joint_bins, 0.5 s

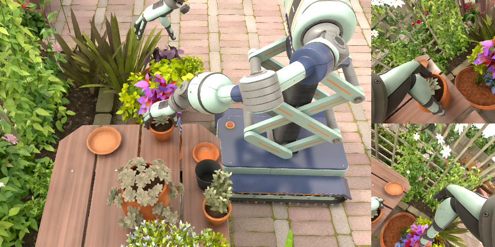R joints 111 4 -95 81 -105 82 -101, 585 92 916, 0 0 -100, 100 0 0, 96, tips 15 -12 123, 21 106 124, 4 106 125, -13 107 122. L joints -63 132 34 111 45 -35 86, 561 274 671, 0 1 -100, -100 9 0, 83, tips 15 2 125, 21 -97 127, 4 -95 125, -12 -93 122. Torso joints 190. Camera 446 1098 1738, 2 -61 -79, -100 -4 0

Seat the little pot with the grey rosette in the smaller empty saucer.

128 128 128 129 128 128 128 255 128 128 128 128 128 128 128 128 128 128 128 128 159 127 116 138 158 130 108 181 127 128 127 128 128 128 129 129 128 128 128 128 128
